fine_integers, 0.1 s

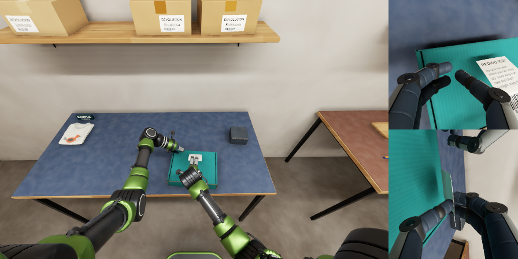R 587 -2 163, 91 -9 -40, 40 -2 91, 0, tips 0 -7 145, 12 7 146, -12 6 147. L 671 94 139, 30 -33 -90, -33 -92 22, 4, tips 0 11 146, 12 -10 147, -12 -10 147. Base. Head 0 48. Camera 113 1 953, 67 0 -74, 0 -100 0
58668,-218,16296,15516,14336,9151,0,0,-664,14483,1152,746,14564,-1151,631,14677,67128,9383,13938,27781,-4174,5077,416,0,1111,14559,1151,-1000,14652,-1151,-1031,14653,0,0,0,8,8366

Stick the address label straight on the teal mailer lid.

58575,29,15516,15513,14360,9137,23,0,1,14161,1151,402,14434,-1151,205,14527,66557,8715,13416,27815,-3107,3608,380,0,1113,14524,1152,-945,14676,-1151,-965,14618,4,21,0,8,8368
